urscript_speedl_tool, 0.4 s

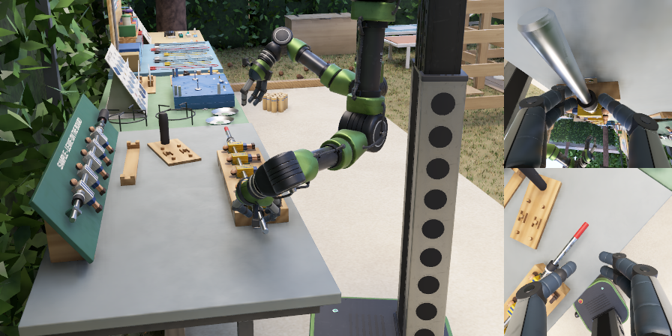R -25 529 2102, -35 93 12, 58 12 80, 33, tips 0 -26 145, 12 24 147, -12 25 146. L -3 639 1400, 5 75 66, -99 -2 10, 28, tips 0 24 145, 12 -21 145, -12 -23 147. Base. Camera 1514, -1 35 94, 100 3 0

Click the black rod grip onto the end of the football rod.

speedl(in_tool([0.052, -0.052, 0.060, 0.10, 0.40, -0.11]), a=5) # right
rq_move(158) # right
set_thumb([0.000, -0.019, 0.000]) # right
set_index([0.000, 0.021, -0.002]) # right
set_middle([0.000, 0.018, 0.000]) # right
speedl(in_tool([-0.014, 0.007, -0.094, 0.00, 0.10, 0.00]), a=5) # left
rq_move(190) # left
set_thumb([0.000, 0.003, 0.000]) # left
set_index([0.000, -0.005, 0.002]) # left
set_middle([0.000, 0.000, 0.000]) # left
set_base([0.000, 0.000, 0.000])
